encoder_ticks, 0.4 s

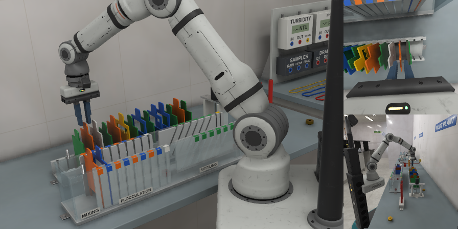R joints 22 31 89 0 60 27, 597 -215 978, 0 0 -100, 76 65 0, 17. Torso joints 461. Base. Camera 138 931 1422, 14 -93 -35, -99 -13 -7
2297,2402,3059,2048,2731,2360,17,461,0,0,2048

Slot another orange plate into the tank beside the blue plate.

2297,2414,3073,2048,2704,2360,17,461,0,0,2048
